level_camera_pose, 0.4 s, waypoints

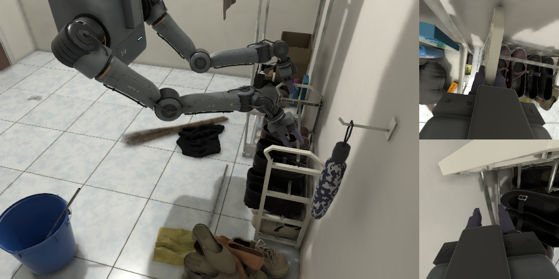R 336 753 885, 61 76 -23, -75 65 14, 40. L 403 742 1267, 40 90 -20, -25 -10 -96, 21. Base. Camera 1309, 1 64 77, 100 -1 0
R584688471561576477425565514040 L601685567540590480475490404021 B500500500

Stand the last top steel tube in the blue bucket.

R591697470561576478425564515040 L600687568538590479475489404000
